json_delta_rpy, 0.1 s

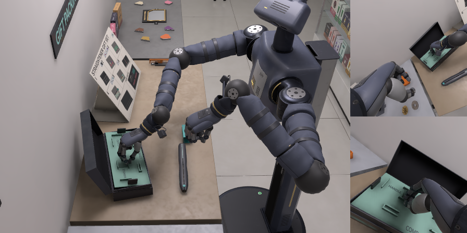R 645 121 956, 20 21 -96, 96 13 23, 0, tips 15 41 124, 23 54 125, 6 54 125, -10 43 56, -22 42 51. L 419 319 1226, 0 0 -100, -100 9 0, 10, tips 15 -29 124, 15 -65 125, 6 -43 74, -10 -40 66, -21 -40 60. Base. Camera 624 1247 2112, -11 -76 -64, -99 14 1

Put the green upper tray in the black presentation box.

{"right": {"position": {"x": 0.3, "y": -0.7, "z": -2.6}, "rotation": {"roll": -0.4, "pitch": 0.9, "yaw": 0.0}}}
